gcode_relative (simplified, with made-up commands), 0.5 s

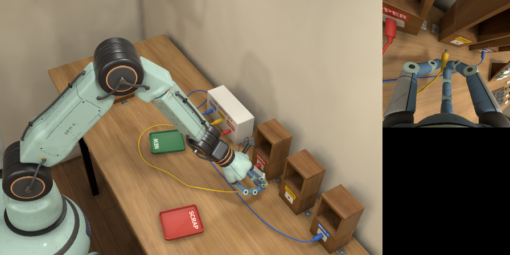R 566 -221 77, 54 -43 -73, -35 -90 26, 4, tips 0 -18 144, 6 3 146, -3 4 142. Base. Camera -18 -844 1155, 35 62 -71, 87 -49 -1

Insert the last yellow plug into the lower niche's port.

G91 G1 X8.9 Y-56.4 Z-27.9 A-4.0 B4.7 C6.0 S24.7
M100 (thumb) 0.0 -6.4 5.8
M100 (index) 5.9 3.1 11.9
M100 (middle) -5.9 4.2 10.0
